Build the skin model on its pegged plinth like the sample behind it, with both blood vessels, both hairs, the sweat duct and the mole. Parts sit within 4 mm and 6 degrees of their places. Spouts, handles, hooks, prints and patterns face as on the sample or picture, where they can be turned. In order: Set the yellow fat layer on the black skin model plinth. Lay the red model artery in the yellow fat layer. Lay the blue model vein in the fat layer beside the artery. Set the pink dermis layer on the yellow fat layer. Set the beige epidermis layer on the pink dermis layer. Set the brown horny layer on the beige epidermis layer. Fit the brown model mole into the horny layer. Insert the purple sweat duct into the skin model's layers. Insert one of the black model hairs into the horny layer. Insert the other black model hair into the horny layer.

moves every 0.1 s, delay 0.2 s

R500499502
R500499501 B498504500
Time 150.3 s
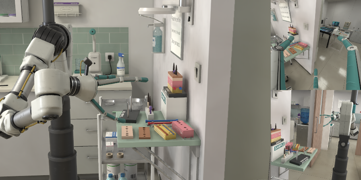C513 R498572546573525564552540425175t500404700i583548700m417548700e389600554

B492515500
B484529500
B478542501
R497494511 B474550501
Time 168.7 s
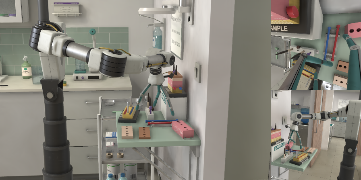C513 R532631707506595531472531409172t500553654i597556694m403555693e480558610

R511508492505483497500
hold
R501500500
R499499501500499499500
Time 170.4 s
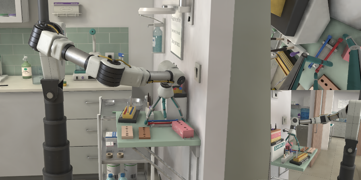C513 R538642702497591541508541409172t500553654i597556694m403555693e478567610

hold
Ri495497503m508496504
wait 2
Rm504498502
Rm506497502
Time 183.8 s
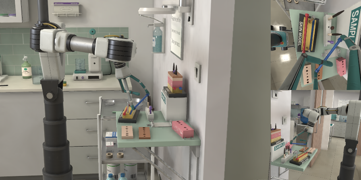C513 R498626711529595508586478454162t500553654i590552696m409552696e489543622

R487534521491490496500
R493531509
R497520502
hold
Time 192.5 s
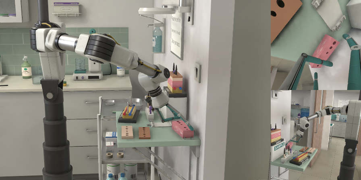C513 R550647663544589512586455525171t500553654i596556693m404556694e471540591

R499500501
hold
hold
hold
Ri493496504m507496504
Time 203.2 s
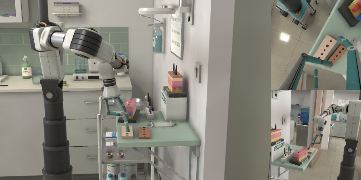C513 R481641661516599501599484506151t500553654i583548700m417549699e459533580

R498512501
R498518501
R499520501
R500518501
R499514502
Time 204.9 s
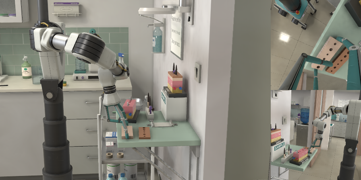C513 R481650661516599501599484506144t500553654i579545699m422545699e461538582

Ri493497501m509497501
Ri491497501m511497502
Ri489498502m514498502
Ri485499502m515499503
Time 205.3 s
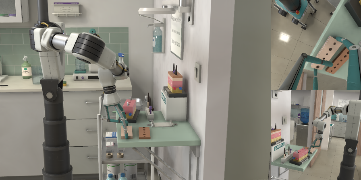C513 R481650661516599501599484506140t500553654i578543699m423542699e461538582

Ri482499503m517500503
hold
R500495502500501500500
R500489504500503500500
R504480511501512501500
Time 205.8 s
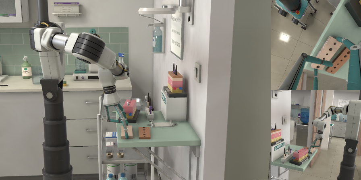C513 R481650661516599501599484506140t500553654i577544698m424544699e461538582

R507472522503524502500
R512468531505538504500e518493515
R514467537506548505500e523493520
R515470537507555505500
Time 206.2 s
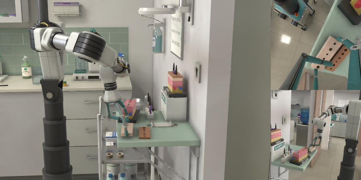C513 R482646663515599501599485495140t500553654i577544698m424544699e463537583

R514472537506557505500
R513476535505559505500
R512478533504559506500e519501522
R512480533504559506500i494498502m504497501e518499523
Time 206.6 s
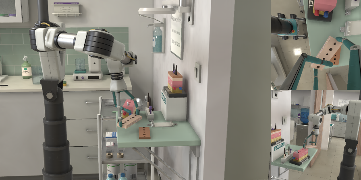C513 R486636675509600501582493443140t500553654i577544698m424544699e471535591

R512481532503559505500i491497503m506496502e517498523
R512482532502559505500i488496504m508495503
R512482532501559505500i486496504m512497504
R512484532500559506500i485497504m516498504
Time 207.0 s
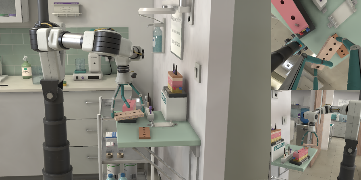C513 R490630685503600501530500405140t500553654i577543699m423542699e477535600

R512484532499559506500i483497503m520500504
R513485533498559506500
R513485534497559506500e516497531
R514486537496559506500i497500499m504499500e517495535
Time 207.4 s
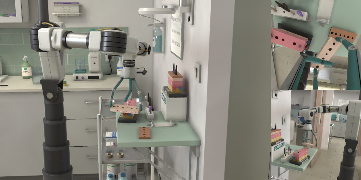C513 R494625695497600501466500406140t500553654i576542700m423542700e483536608

R515487539495559506500i496501499
R517490543494558506500i495502499
R518494548493556505500i490501501m507499500
R517499546494549505500i487499502m510499501
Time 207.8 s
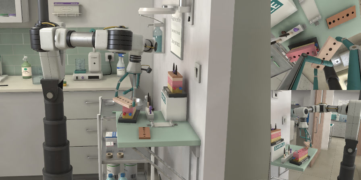C513 R498620706490600501416493446141t500553654i577543698m423543699e488535619

R514504539495537503500i485497504m513498502
R509505527497523502500
hold
R501501506500505500500
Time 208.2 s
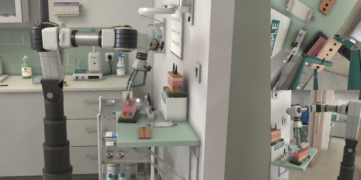C513 R503620720485599501401485499141t500553654i576545698m422544698e492535634

hold
Ri497496501m507498503
Ri495494502m510498504
R499500501i493494503m510499504
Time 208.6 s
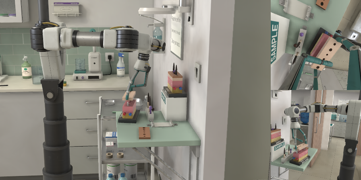C513 R504621724485599502402484510141t500553654i575545699m422544698e493536638

R500503500499500500500i489496503m513499504
R501506499499500501500i485499503m515499503
R501510499i482502503m516498503
R500512500
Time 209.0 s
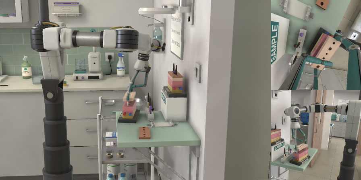C513 R504621724485599502402485510140t500553654i577540699m424544700e493536637

R499513500
R498513501i495500500m503498499
R498512501i493499500m502499499
R498511502
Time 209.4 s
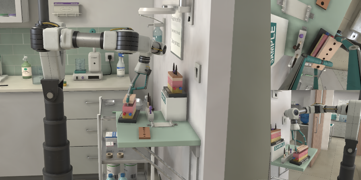C513 R505625723484599501402484510141t500553654i576544699m423544700e493538638

Ri490497501m509498501
Ri490497503m514497503
Ri489496504m518496504
hold
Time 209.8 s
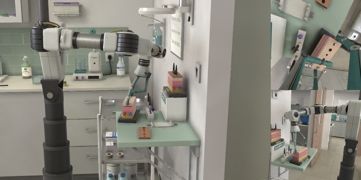C513 R504629723484599501402484510141t500553654i575543698m421544698e493540638

hold
hold
Ri501500502m500500502
Ri498499503m503498503
Ri497499503m505497504
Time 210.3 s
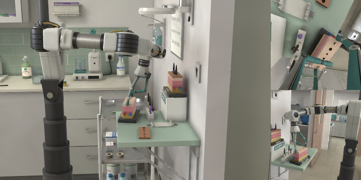C513 R504629723484599501402484510140t500553654i577543699m424543699e493541638

R499500501i500501501m504498503
Ri504504499m502501502
Ri507506497m497505500
Rm492509497
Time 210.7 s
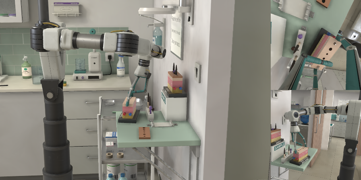C513 R504629723484599501402484510142t500553654i579543701m423542701e493541638

Ri502500499m488510494
R499499501i499499500m495503497
Ri498499501m500498500
Rm504496502
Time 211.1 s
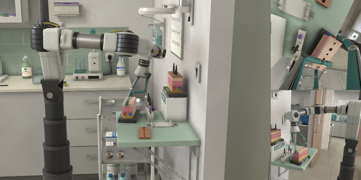C513 R504629723484599501402484510155t500553654i585548699m413552698e493541638

hold
Ri500501500
hold
R499495501
R499488501
R503481496
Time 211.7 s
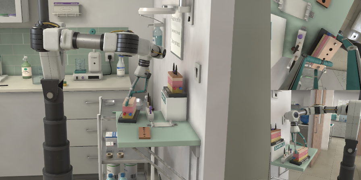C513 R504629723484599501402484510152t500553654i584548699m416548699e493541638

R510478486
R518482471
R525491457
R527502446499500499500
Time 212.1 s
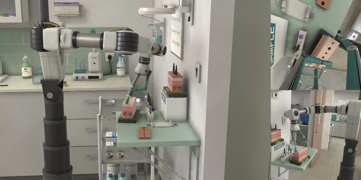C513 R505625722484599501402484510152t500553654i584548699m416548699e493538637

R526510441499500498500
R520515440499498493500
R513516442500497486500e479495450
R507516446499495480500
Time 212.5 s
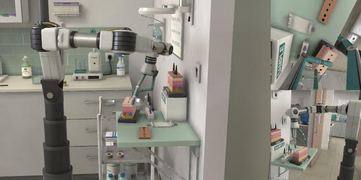C513 R514624707485599501402485510152t500553654i584548699m416548699e490537626

R503514452499494476500
R500513455499494474500
R499513456498494474500
R498514453498495476500
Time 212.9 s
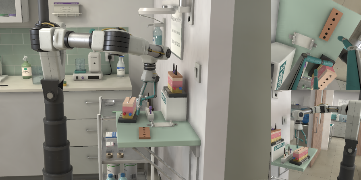C513 R520629689502600500400502506152t500553654i584548699m416548699e483535609

R499514450498495480500
R501513452499497486500
R503510460499498492500e471502468
R503506473
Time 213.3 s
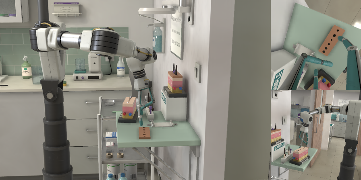C513 R522634674529596501404529500152t500553654i584548699m416548699e473535594

R502502486
hold
hold
hold
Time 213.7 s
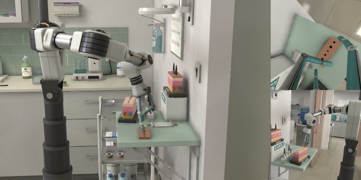C513 R524636663536593501407536498152t500553654i584548699m416548699e466535586

hold
R499505502
R499510502
R499516502
R499518501
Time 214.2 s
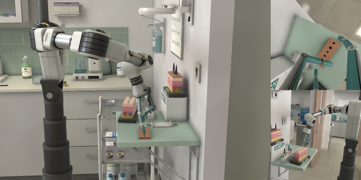C513 R524637662536593501407536498152t500553654i584548699m416548699e466535586

R499517501
R499513500
R499508501
hold
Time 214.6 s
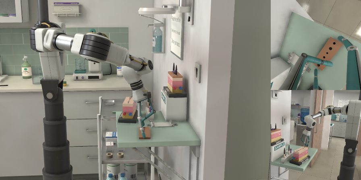C513 R524643662536593501407536498152t500553654i584548699m416548699e467538587

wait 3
Ri499500499m502499500
hold
Ri499499500m502499500
Ri497498500m503498500
Rm503498500
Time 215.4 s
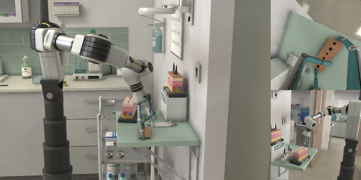C513 R524645662536593501407536498146t500553654i580547699m420546699e467540587

Ri497498500m503498500
Ri496498500m503498500
hold
Ri496498501m503499501
Ri494497502m505498501
Ri493496503m508498502
Ri491496503m510498502
Ri490497502m511498502
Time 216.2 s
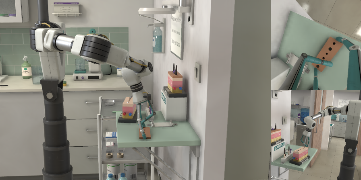C513 R524645662536593501407536498142t500553654i577544699m422544699e467540587

Ri489499502m512498503
R499495501
R499488502
R499478506
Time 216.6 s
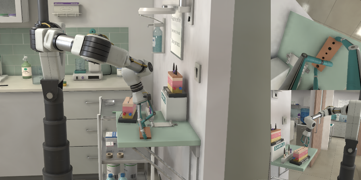C513 R524645662536593501407536498140t500553654i577542700m423543699e467540587

R498469514e503484502
R497462525
R496458537500501500500
R494459547
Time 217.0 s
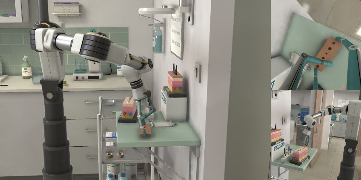C513 R524640663536593501407536498140t500553654i577543700m423544699e467538587

R492461554500503500500
R489466558500504500500e530484539
R486469561500504500500e531485545
R483474562499505500500e531485549
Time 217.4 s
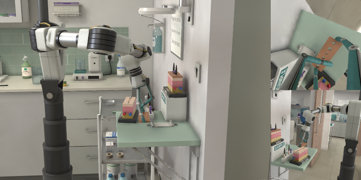C513 R522627676536593500407536499140t500553654i577543700m423544699e474532595

R480477562499505500500
R477480562500505500500
R474483562500505500500
R472488560
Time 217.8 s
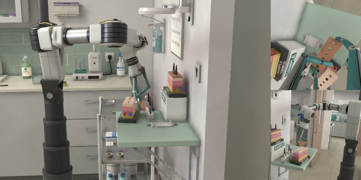C513 R517618695536593498407536504140t500553654i577543700m423544699e484527612

R471493558500503500500
R474499550e514501550
R480503539e509501540
R487505525e505502524
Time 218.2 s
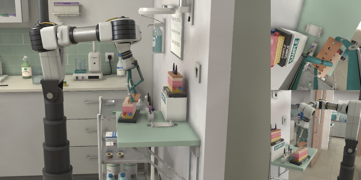C513 R509614714536593496407536508140t500553654i577543700m423544699e491526631

hold
hold
hold
hold
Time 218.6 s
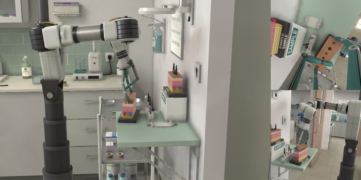C513 R503616724536593496407536509140t500553654i577543700m423544699e493526642

R498503501501501501500
R498507501
R498511501
R498511501
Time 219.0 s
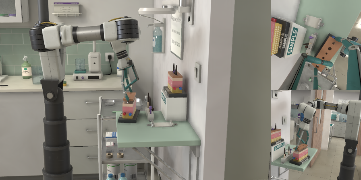C513 R503616724535593496407536509140t500553654i577543700m423544699e493526642

R498508501
hold
hold
hold
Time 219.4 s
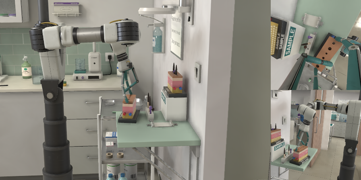C513 R503619724535594497407535510140t500553654i577543700m423544699e493529642

hold
Ri499499502m501499502
Ri496498503m504498503
Ri496498503
Ri497500502m503500502
Ri499502501m501502501
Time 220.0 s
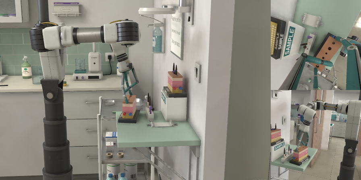C513 R503620724535594497407535510141t500553654i578542701m422543701e493529642

Ri502505500m499504500
hold
Ri506503497m493503497
Ri504500498m495501498
hold
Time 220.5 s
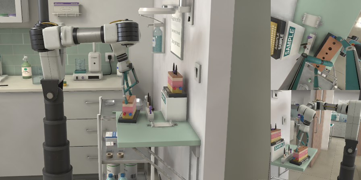C513 R503620724535594497407535510146t500553654i580547701m421546701e493529642

Ri500501500
Rm500501500
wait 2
R499494501
R499489501
R499484501
R499483502
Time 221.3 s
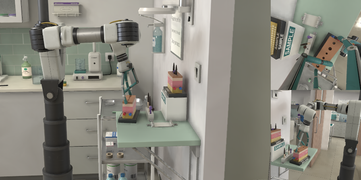C513 R503620724535594497407535510151t500553654i583548700m416548699e493529642

R499487502
hold
R499497501
hold
